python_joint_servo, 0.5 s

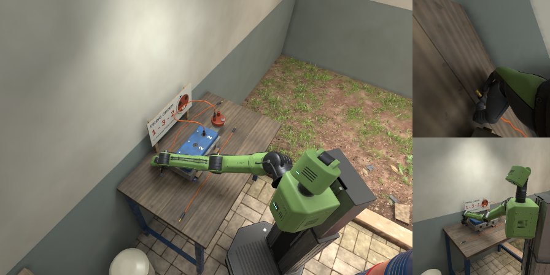R joints 39 34 46 -69 12, 552 -566 2, -34 -18 -92, 77 -62 -17, 16, tips 17 25 106, 17 69 108, 7 43 74, -10 41 66. Torso joints 684. Base. Camera 551 335 1389, -18 -59 -78, -96 28 1
arm.servo_j([0.689, 0.588, 0.806, -1.201, 0.217])
arm.gripper.move(0.016)
arm.move_thumb(0.017, 0.025, 0.106)
arm.move_index(0.017, 0.069, 0.108)
arm.move_middle(0.007, 0.043, 0.074)
arm.move_ring(-0.010, 0.041, 0.066)
torso.move(0.684)
base.move(0.000, 0.000, 0.000)

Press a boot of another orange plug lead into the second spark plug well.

arm.servo_j([0.695, 0.585, 0.780, -1.179, 0.216])
arm.gripper.move(0.011)
arm.move_thumb(0.017, 0.029, 0.106)
arm.move_index(0.017, 0.064, 0.108)
